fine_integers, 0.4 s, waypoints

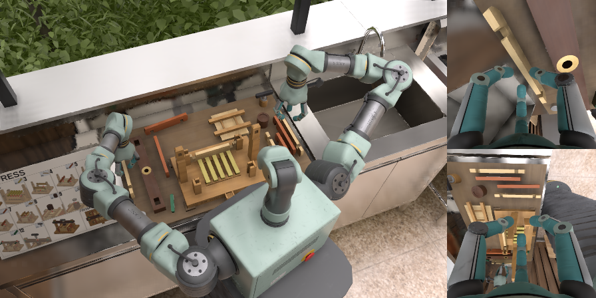R 329 -345 305, 0 0 -100, -71 70 0, 32, tips 0 -24 146, 22 12 147, -21 12 147. L 627 172 73, 4 14 -99, -27 -95 -14, 32, tips 0 24 147, 21 -12 147, -21 -12 147. Base. Camera -245 350 1352, 46 -34 -82, -59 -81 0
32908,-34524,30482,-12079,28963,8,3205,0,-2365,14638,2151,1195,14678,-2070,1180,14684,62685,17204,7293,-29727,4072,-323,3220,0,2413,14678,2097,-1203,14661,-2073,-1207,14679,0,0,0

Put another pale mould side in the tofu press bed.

32925,-34507,30483,-11977,29080,33,3130,0,-2333,14595,2169,1198,14729,-2025,1157,14635,62421,17295,4790,-29721,4038,-329,1600,0,1529,14675,1412,-753,14665,-1383,-798,14689,-5,6,9
